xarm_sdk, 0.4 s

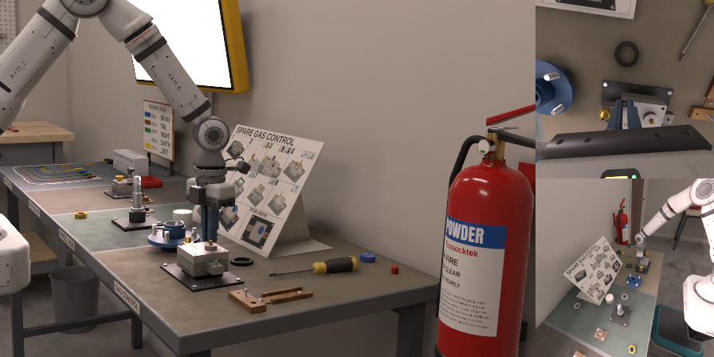R 530 -149 75, 0 0 -100, 21 -98 0, 7. Camera -104 -1396 465, 52 83 -18, 85 -52 3
arm.set_servo_cartesian([530.3, -148.6, 75.1, -179.8, -0.1, 12.0])
arm.set_gripper_position(57)

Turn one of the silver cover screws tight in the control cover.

arm.set_servo_cartesian([530.4, -148.5, 75.9, -179.8, 0.0, -5.9])
arm.set_gripper_position(0)
